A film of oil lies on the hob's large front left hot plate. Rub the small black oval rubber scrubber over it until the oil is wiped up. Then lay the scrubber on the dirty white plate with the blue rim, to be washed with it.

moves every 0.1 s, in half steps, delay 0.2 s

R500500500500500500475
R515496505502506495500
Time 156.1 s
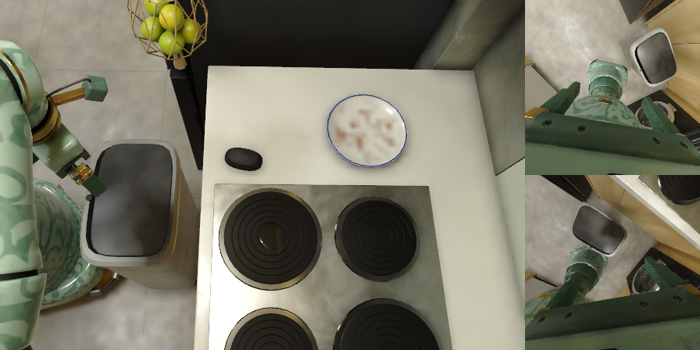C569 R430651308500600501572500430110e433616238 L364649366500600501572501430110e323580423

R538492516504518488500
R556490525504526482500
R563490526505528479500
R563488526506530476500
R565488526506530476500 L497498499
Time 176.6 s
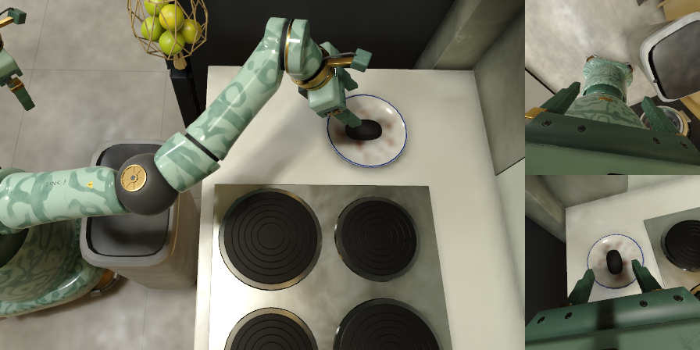C569 R544672350565576502503500400067e459650299 L369702371491599492572500431110e337627434

hold
hold
hold
hold
hold
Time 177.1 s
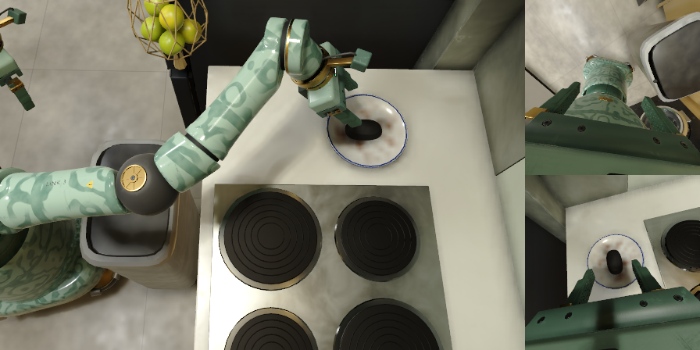C569 R544672350565576502503500400067e459650299 L369702371491599492572500431110e337627434

done
